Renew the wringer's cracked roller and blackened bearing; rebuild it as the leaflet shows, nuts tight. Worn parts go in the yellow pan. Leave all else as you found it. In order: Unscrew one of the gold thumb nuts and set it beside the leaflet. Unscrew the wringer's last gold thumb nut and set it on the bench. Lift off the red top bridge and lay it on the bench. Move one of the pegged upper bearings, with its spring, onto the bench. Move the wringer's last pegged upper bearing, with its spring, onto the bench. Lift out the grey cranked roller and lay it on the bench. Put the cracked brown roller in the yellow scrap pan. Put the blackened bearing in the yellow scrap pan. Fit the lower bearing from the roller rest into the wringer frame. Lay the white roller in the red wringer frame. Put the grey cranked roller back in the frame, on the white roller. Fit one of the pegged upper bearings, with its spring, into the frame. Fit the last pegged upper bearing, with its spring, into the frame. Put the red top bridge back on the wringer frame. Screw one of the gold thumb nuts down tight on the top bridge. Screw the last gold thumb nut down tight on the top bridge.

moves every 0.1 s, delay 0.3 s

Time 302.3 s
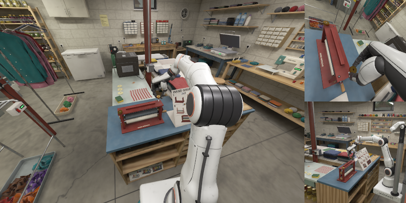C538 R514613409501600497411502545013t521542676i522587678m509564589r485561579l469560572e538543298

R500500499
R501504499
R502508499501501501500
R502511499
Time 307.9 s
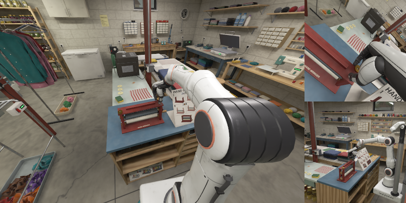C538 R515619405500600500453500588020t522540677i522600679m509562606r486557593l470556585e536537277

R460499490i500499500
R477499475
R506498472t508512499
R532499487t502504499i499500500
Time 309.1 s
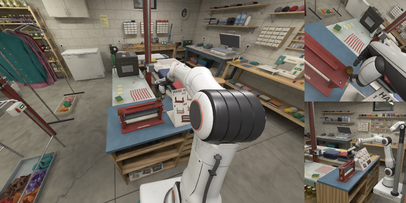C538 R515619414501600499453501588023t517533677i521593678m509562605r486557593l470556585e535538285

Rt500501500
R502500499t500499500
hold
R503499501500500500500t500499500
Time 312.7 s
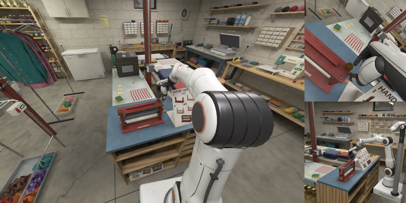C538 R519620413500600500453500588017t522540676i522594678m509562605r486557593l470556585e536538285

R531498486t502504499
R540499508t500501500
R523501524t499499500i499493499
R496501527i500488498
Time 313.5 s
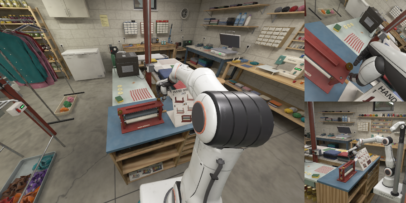C538 R519620413500600500453500588017t522540676i521594678m509562605r486557593l470556585e536538285

R531499486
R540499507t500501500
R523501524t499499500i499493499
R498501528i500488498
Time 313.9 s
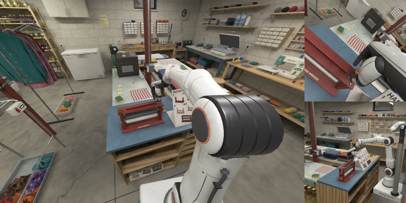C538 R512620406501600500453500588018t521539676i522594678m509562605r486557593l470556585e536537278

R488500520i500496499
R494499507i500499500
Ri500501500
hold
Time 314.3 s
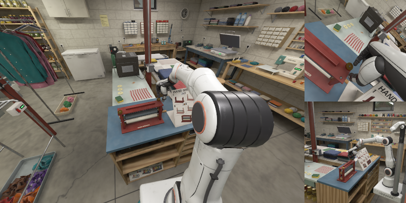C538 R519620413500600500453500588018t522539676i522594678m509562605r486557593l470556585e536538285

R497499498t501502500
R481499492t502502500
R466499483t503503500
R478499473t509507500
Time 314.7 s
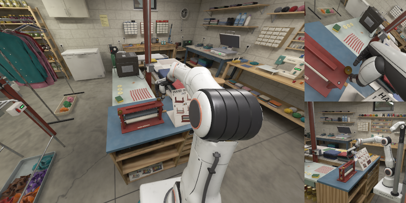C538 R518620415500600500453501588019t520537677i522594678m509562606r486557593l470556585e536539287

R504499471t510514499
R531499487t502504499
R541500508t499499500
R524501524t498498500i499494499
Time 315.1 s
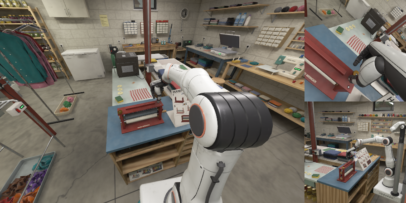C538 R510620409501600500453501588020t521537677i522594678m509562606r486557593l470556585e535537281

R496501527i499489499
R469500512t499499500
R460500490i500499500
R478499474
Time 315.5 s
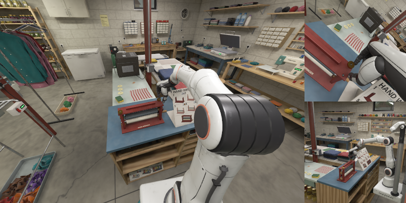C538 R521620410500600500453500588018t522540677i522596678m509562605r486557593l470556585e536538282

R504499471t509513499i500501500
R531499487t503505499
R541499508t500501500
R524501524t499499500i499494499
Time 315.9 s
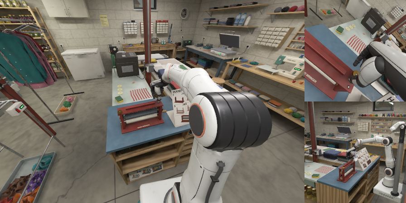C538 R510620409501600499453501588021t520536677i522593678m509562605r486557593l470556585e535537281

R496501527i500488498
R470500512i500496499
R460500490i500499500
R477499474i500501500
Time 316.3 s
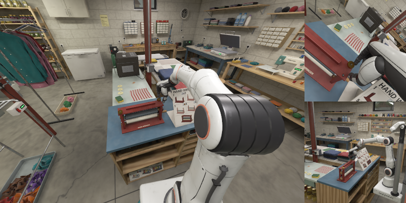C538 R521620410500600500453500588018t522540677i521596679m509562605r486557593l470556585e536538282

R504499471t509513499
R531499487t503504500
R541499507t500501500
R524501524t499499500
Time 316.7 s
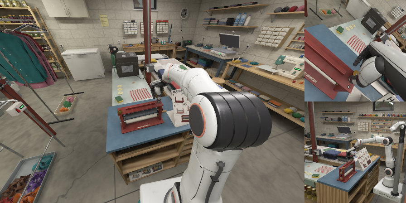C538 R510620409501600499453501588021t520536677i522594678m509562605r486557593l470556585e535537281

R496501527i500488498
R470500512i500496500
R461499490i500499500
R477499474i500501500
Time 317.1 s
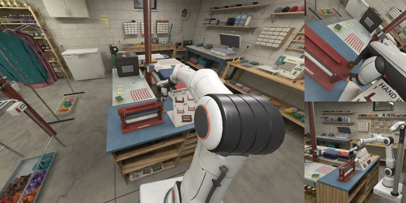C538 R521620409500600501453500588020t522540677i521600679m509562605r486557593l470556585e537538282

R504499471t509512499
R531499487t502504499
R541499508t500501500
R524501524t499499500i499494499
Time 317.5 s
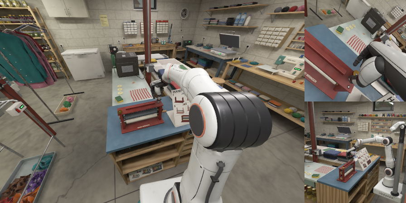C538 R510620409501600499453501588021t520536677i522593678m509562606r486557593l470556585e535537281

R496501527i500488498
R469500512i500496499
R460499491i500499500
R478499474t506506500i500501501
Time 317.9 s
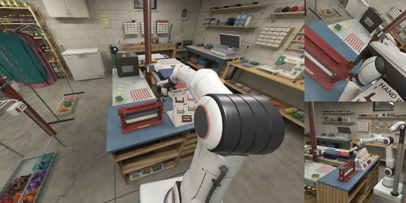C538 R521620410500600500453500588019t522539676i522596678m509562605r486557593l470556585e536538282

R504499470t510513499
R530499487t503505500
R541499508t500499500i499502500
R532499520t499495500i498499499
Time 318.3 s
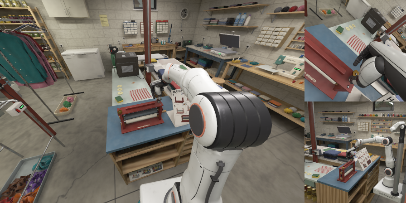C538 R510620409501600499453501588022t520535677i522594678m509562605r486557593l470556585e535537281

R512499518i499492498
R488498506502501501500i500498499
R476498494504500502500
R482498491i500501500
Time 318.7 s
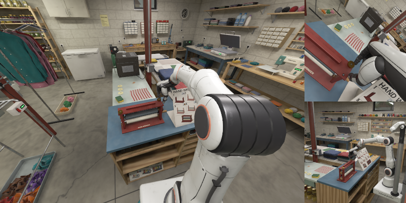C538 R522620409500600500453500588021t522538677i521599679m509562605r486557593l470556585e537537281

R494499496502500500500
R500500499
hold
hold
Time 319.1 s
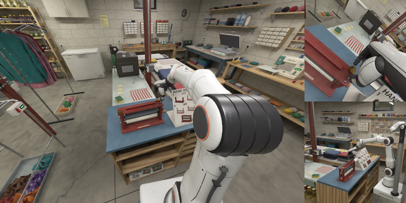C538 R515619410498600503453496588023t522535677i521597678m509562605r486557593l470556585e536537280

R500500499
R500502499t500502500i500498500
Rt500505500i500495500
hold
Rt500505500i500495500
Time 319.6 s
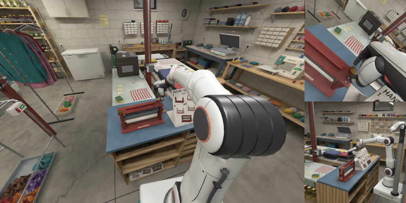C538 R515619410498600504453496588023t522535677i521598678m509562606r486557593l470556585e536537279

Rt500504500i500495500
Rt500505500i500495500
Rt500499500i500495500
Rt500505499i500495499
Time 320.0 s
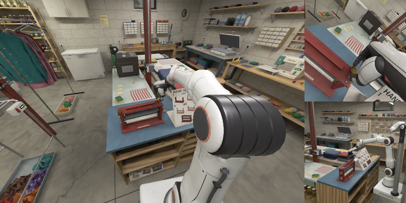C538 R515620410498600504453496588017t522539677i522592678m509562605r486557593l470556585e536537280

Rt501517495i502484495m500500496r500501497l500500497
R501501499t502529491i504474490m500499495r500500496l501500496
Rt503532489i505471488m500500495r500500496l501501496
Rt503532490i505471489m500500495r500500496l501501496
Rm500500495r500501496
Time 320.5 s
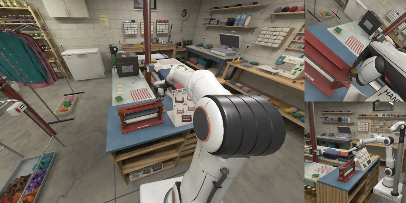C538 R515620410498600504453496588013t522541677i522589678m509562604r486557592l470556584e536537280

Rm500500496r500501496l501501497
Rm500500496r500501496l500501497
R501500500500501500500m500500496r500501496l500501497
R501500500500506500500m500500496r500501496l500501497
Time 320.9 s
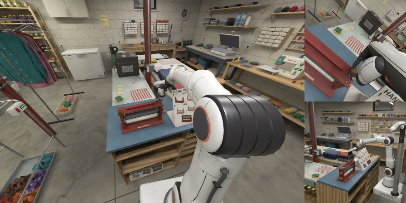C538 R515620410498600504453496588011t522542676i522588678m509562597r486557587l470557578e536537280

R502500500501511500500m500501496l500501497
R502500499501516500500r499502498l500501498
R502500499500520500500m500502498
R502500500500519499500
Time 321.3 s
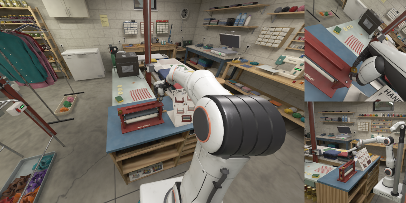C538 R515620410498600503457496590011t522543676i522588678m509562592r486559582l469558574e536537279

R502500500501516499500
R502500499501510500500
hold
Rt508530490r500501499
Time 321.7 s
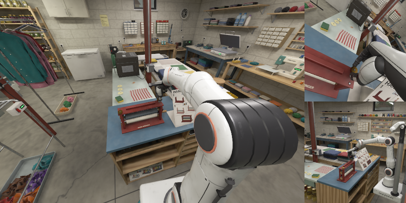C538 R515620410499600503482497598012t518543676i522588678m510564589r485560580l469559573e535536276

hold
hold
R501500499500506499500
R501500499500513499500t509530490
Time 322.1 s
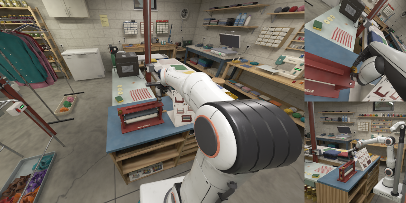C538 R515620410499600504490496599011t518544676i522588678m510564589r486561580l469559572e535536275

R501500499500518500500
R501500499500522500500
R500500499500522500500t512530490
R500500499501520499500
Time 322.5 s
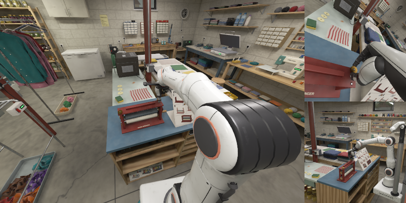C538 R515620410500600504503496600011t517544676i522588678m510564589r486561580l469559572e534536274

R501500499500514499500t516530490
hold
hold
Rt518529491i504473490
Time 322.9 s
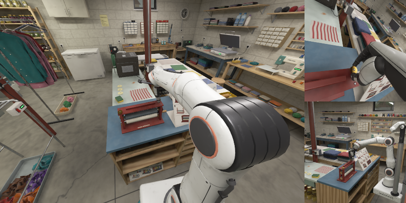C538 R515620410501600505532495595011t513544675i523588678m510564589r486561580l469559572e533537276

Rt509514497i502487496
Rt499500500i499500500
Rt499499500i499501500
Rt500498500i499501500
Rt501498500i500501500
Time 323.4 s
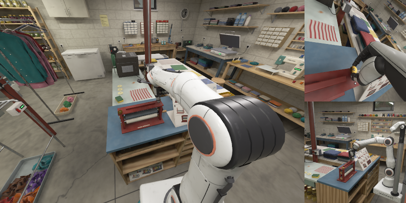C538 R516620410502600504534496594011t513544676i524588678m510564589r486561580l469559572e533537277

Rt501496500i500502500
Rt505490500i499508499m500501504r500497504l500500504
Rt508489501i499509499m500498509r500497509l500499505
Rt510491501i499505500m499497511r500500507l502495506
Rt509494501m499498510r500499504l501497506
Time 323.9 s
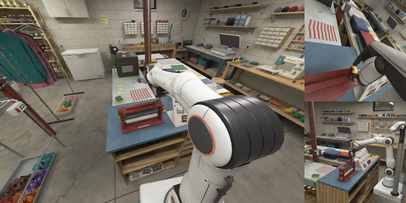C538 R516620410502600504535496594015t512542675i522591678m510564589r486561580l469559572e533537277

R500500499m500500503r500500503l500501504
Rt504499501m500500503r500500503l500501504
Rt502500501m500500503r500500503
Rt501501501r500500503l501499502
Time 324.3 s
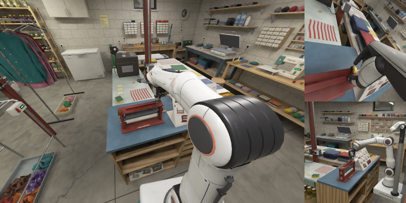C538 R516620410502600504535496594028t522532676i521600678m509561601r486558588l470555580e533537277

Rt500499501i500502500m500501502r500499502
R500492500t500492500i500507500r500499502
R501478500t499485500i500512500
R501465497t498484499i500515500
R501459494t498486499i500517500
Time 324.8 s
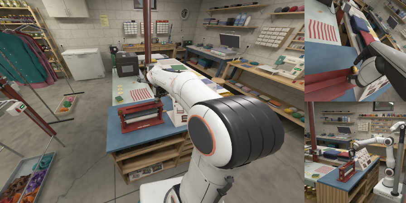C538 R516619410501600504535496594028t524531677i522600678m509561605r486558593l470556584e533537277

R500466484500499500500t498486500i500517500
R500477471499497500500t499485500i500517500
R501486458498496500500t499484500i500516500
R501489450498495500500t500484499i500515499
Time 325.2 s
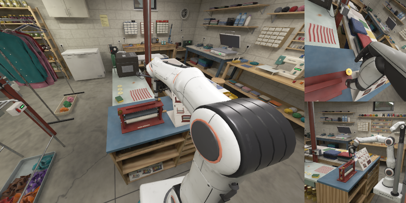C538 R516607409502600504535495594056t523513677i522618678m509562605r486557594l470556584e533536274

R501491446498495501500t500486499i500512498
R501492446497495501500t500492499
R500493453497495501500
R500495462497496500500
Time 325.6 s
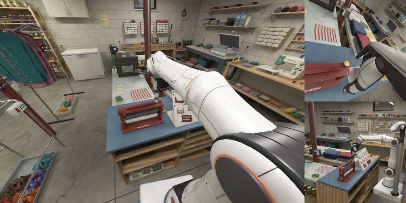C538 R515599392501600504530496595089t521492677i521642678m509562605r486557594l470556584e538536258

R501497475497497500500
hold
hold
R500500501
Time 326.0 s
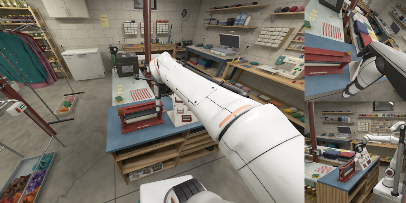C538 R515596372500600502523498597099t521484675i521647677m509562605r486557594l470556584e544540239

hold
hold
hold
hold
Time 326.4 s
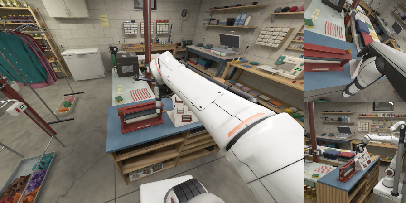C538 R515596369500600500522500598099t521484675i521647677m509562605r486557594l470556584e544540238

hold
hold
hold
hold
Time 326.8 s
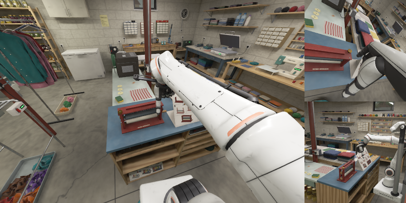C538 R515596369500600500522500598099t521484675i521647677m509562605r486557594l470556584e544540238

hold
hold
hold
hold
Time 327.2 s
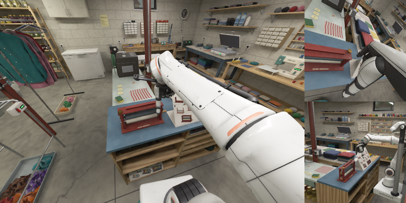C538 R515596369500600500522500598099t521484675i521647677m509562605r486557594l470556584e544540238

done
